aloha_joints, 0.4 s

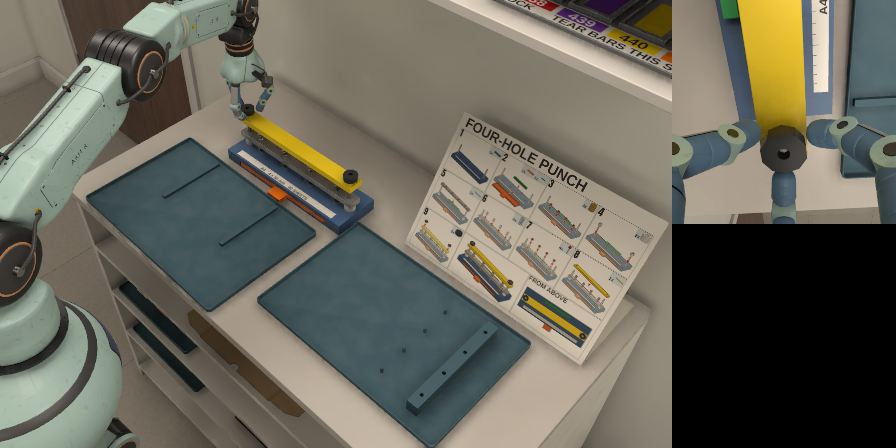R joints -20 67 37 -2 72 -125, 655 243 131, 0 -1 -100, -83 56 -1, 36, tips 0 -26 146, 22 13 146, -23 13 147. Torso joints 319. Base. Camera -128 -815 1125, 49 48 -73, 70 -71 0
[-0.356, 1.167, 0.652, -0.037, 1.256, -2.181, 0.25, 0.000, -0.026, 0.146, 0.022, 0.013, 0.146, -0.023, 0.013, 0.147, 0.319, 0.000, 0.000, 0.000]

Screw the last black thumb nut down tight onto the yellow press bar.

[-0.355, 1.157, 0.671, -0.035, 1.240, -2.862, 0.25, 0.000, -0.026, 0.146, 0.022, 0.013, 0.146, -0.023, 0.013, 0.146, 0.319, 0.000, 0.000, 0.000]
